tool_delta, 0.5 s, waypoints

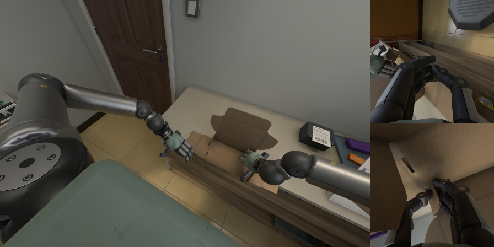R 313 617 289, 15 81 57, -76 -27 59, 0, tips 0 -6 141, 23 9 146, 0 7 147, -23 5 146. L 14 603 294, 61 71 -35, -62 71 34, 0, tips 0 8 144, 23 -2 146, 0 -6 147, -23 -2 146. Base. Head 30 50. Camera 1446, 0 77 64, 100 0 0

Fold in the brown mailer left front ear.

R506497509501501499500t500523486i500482492m500481491r500483492 L429497522500500500501t500497499i500500500m500503498r500500500 B500500500
